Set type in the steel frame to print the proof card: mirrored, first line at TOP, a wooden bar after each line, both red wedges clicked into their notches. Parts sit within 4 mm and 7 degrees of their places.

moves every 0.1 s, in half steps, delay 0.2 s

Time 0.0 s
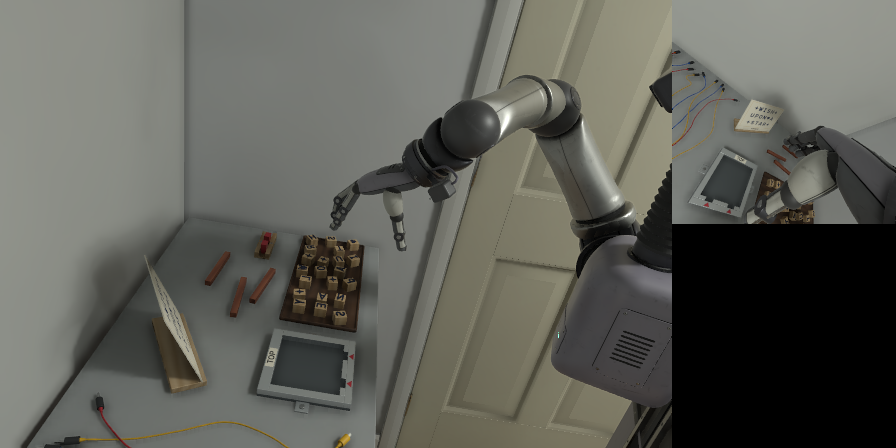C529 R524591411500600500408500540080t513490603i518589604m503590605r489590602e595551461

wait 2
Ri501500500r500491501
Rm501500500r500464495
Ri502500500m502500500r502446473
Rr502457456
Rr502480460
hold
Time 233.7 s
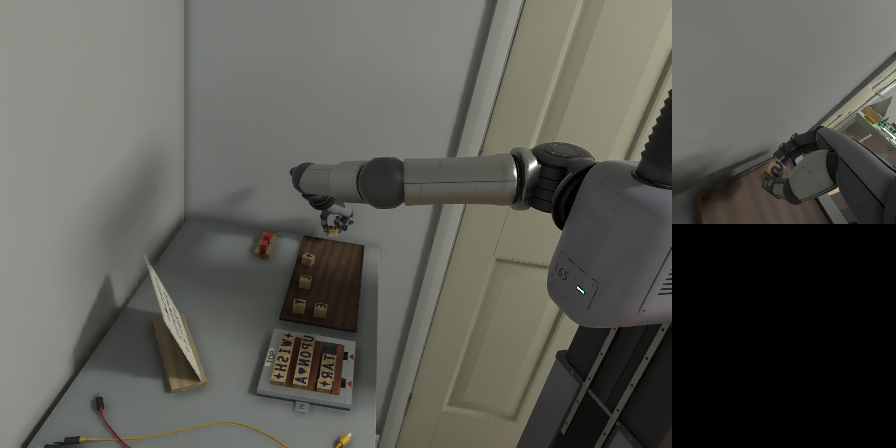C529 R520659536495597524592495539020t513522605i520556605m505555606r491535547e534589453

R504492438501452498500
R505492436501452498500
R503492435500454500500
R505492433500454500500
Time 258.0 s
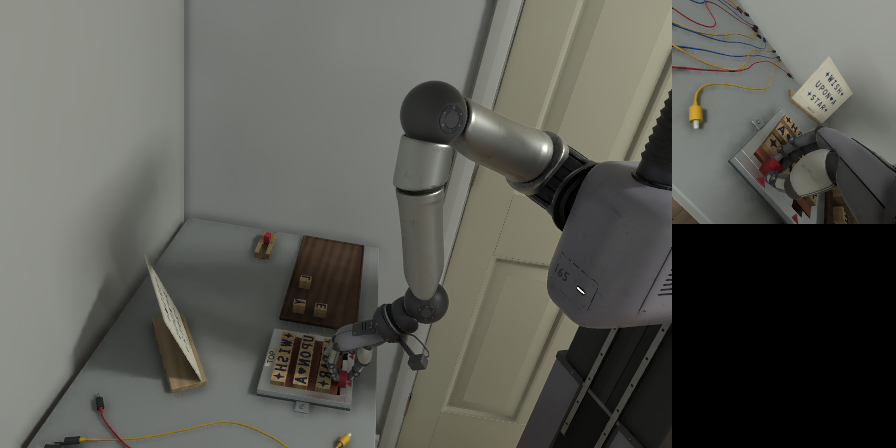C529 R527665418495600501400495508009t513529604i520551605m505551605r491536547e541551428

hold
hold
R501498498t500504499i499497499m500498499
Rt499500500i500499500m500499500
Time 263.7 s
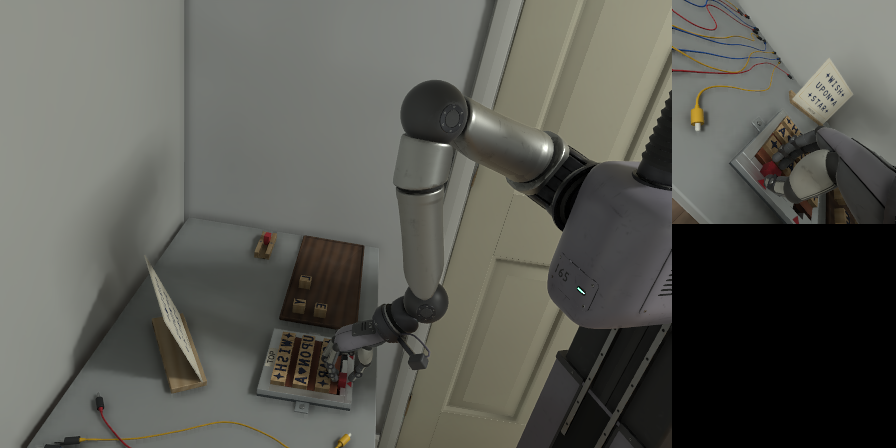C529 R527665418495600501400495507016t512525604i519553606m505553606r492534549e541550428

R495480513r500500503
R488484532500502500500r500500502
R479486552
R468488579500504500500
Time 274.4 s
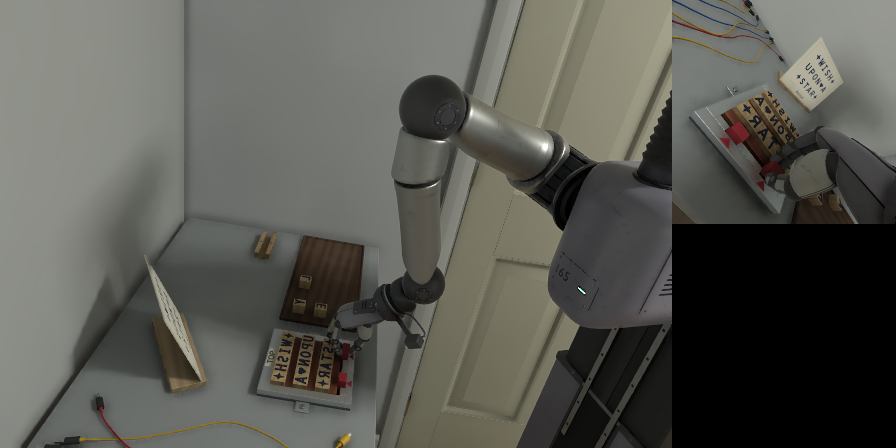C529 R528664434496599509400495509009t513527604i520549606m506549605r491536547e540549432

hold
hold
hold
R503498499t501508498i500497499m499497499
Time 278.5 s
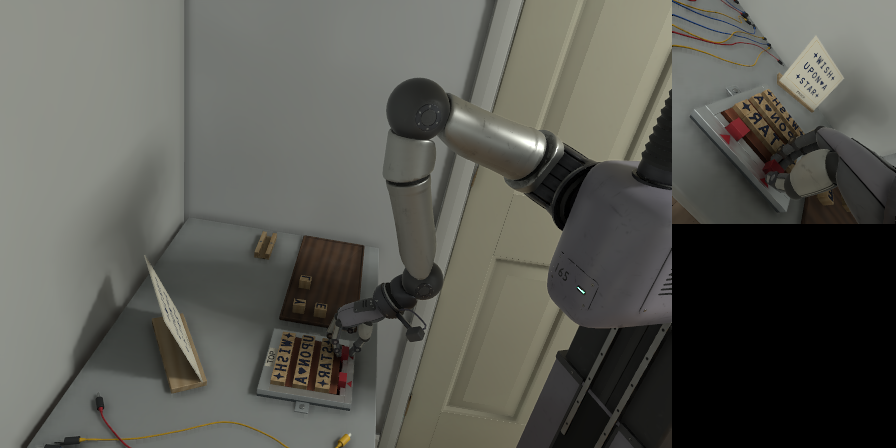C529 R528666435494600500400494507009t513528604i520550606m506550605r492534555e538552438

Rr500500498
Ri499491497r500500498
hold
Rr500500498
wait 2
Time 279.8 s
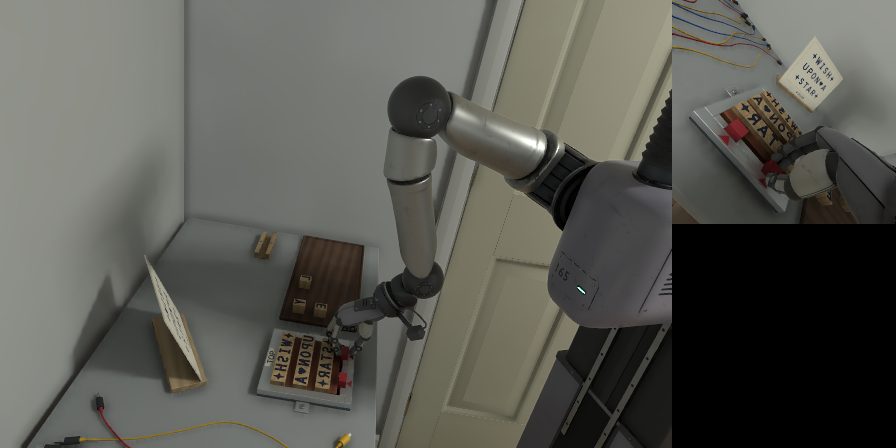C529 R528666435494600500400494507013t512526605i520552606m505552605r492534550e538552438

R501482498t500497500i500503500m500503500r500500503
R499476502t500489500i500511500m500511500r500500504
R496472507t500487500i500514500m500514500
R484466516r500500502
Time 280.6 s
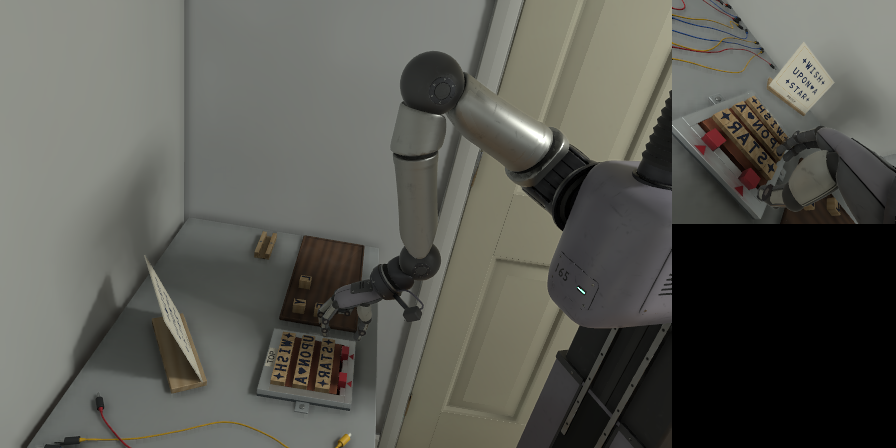C529 R525657438494600500400494507044t512512605i520568606m505568606r492534555e541543441

R474468524
R485478514
R491488507
R496494502
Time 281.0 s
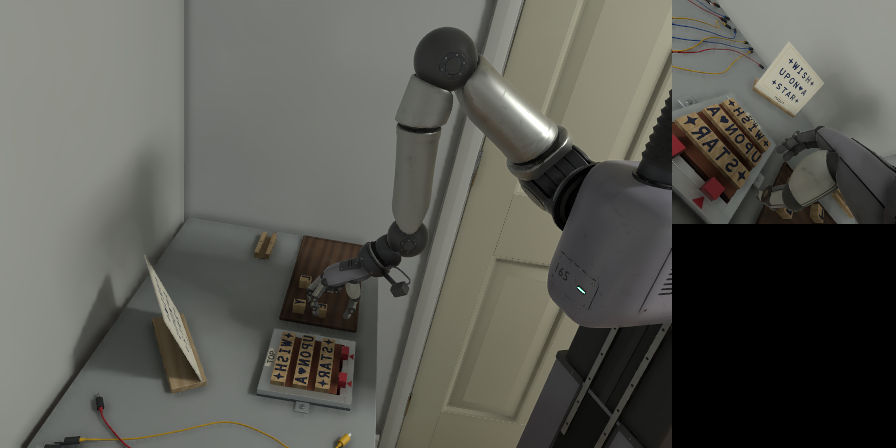C529 R519652443494600500400494507044t512511605i520568606m505568606r492534555e545536447

hold
hold
hold
R501498498
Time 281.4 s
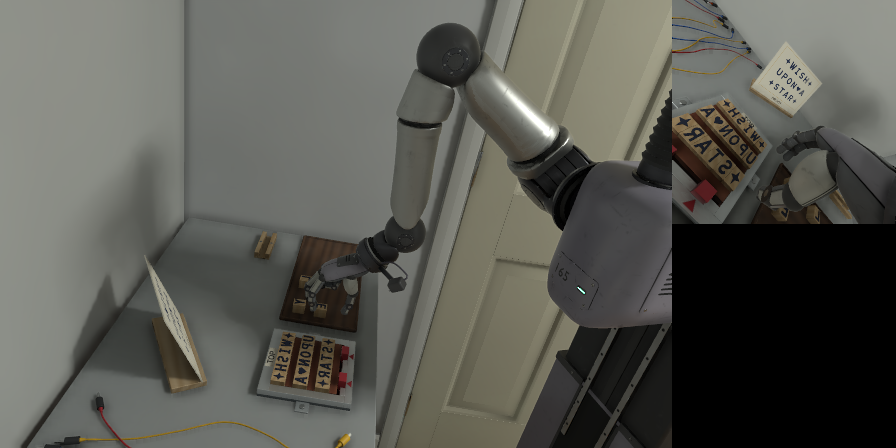C529 R518650445494600500400494507044t512511605i520568606m505568606r492534555e546534448

hold
hold
hold
hold
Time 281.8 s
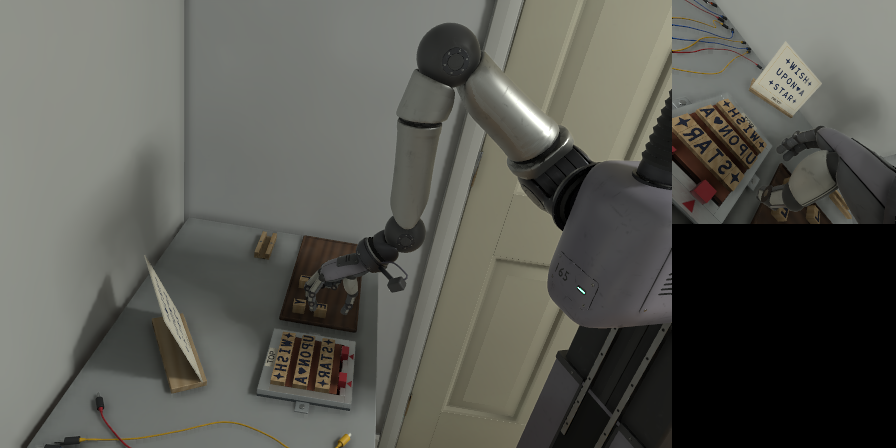C529 R518650445494600500400494507044t512511605i520568606m505568606r492534555e546534448

hold
hold
hold
hold
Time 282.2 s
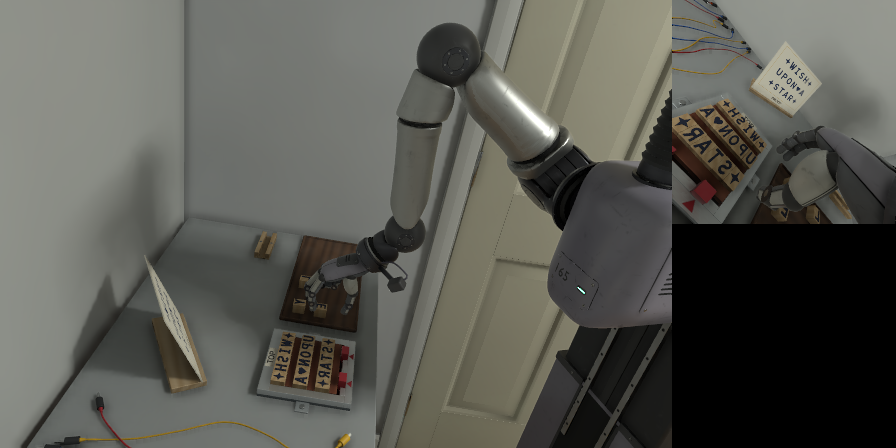C529 R518650445494600500400494507044t512511605i520568606m505568606r492534555e546534448

done
